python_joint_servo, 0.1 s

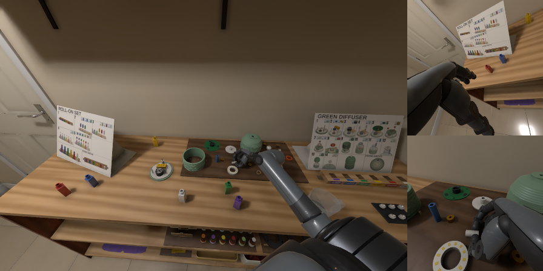R joints -12 35 11 106 54 -51 28, 523 -415 11, 24 55 -80, 91 -41 -1, 1, tips 17 32 107, 25 55 109, 6 44 70, -13 41 62. L joints -6 57 37 135 67 -99 20, 427 428 291, -1 1 -100, -100 0 1, 96, tips 17 13 122, 29 -106 123, 6 -107 125, -18 -107 121. Torso joints 704. Base. Head -25 38. Camera 128 -37 612, 71 -33 -62, -43 -90 0
right.servo_j([-0.207, 0.604, 0.199, 1.843, 0.948, -0.886, 0.491])
right.gripper.move(0.001)
right.move_thumb(0.017, 0.032, 0.107)
right.move_index(0.025, 0.055, 0.109)
right.move_middle(0.006, 0.044, 0.070)
right.move_ring(-0.013, 0.041, 0.062)
left.servo_j([-0.105, 0.994, 0.645, 2.353, 1.161, -1.731, 0.343])
left.gripper.move(0.096)
left.move_thumb(0.017, 0.013, 0.122)
left.move_index(0.029, -0.106, 0.123)
left.move_middle(0.006, -0.107, 0.125)
left.move_ring(-0.018, -0.107, 0.121)
torso.move(0.704)
base.move(0.000, 0.000, 0.000)
head.move(-0.440, 0.667)

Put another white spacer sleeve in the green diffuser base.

right.servo_j([-0.208, 0.610, 0.206, 1.859, 0.948, -0.899, 0.504])
right.gripper.move(0.000)
right.move_thumb(0.018, 0.035, 0.106)
right.move_index(0.025, 0.050, 0.107)
right.move_middle(0.006, 0.044, 0.067)
right.move_ring(-0.013, 0.041, 0.059)
head.move(-0.438, 0.667)
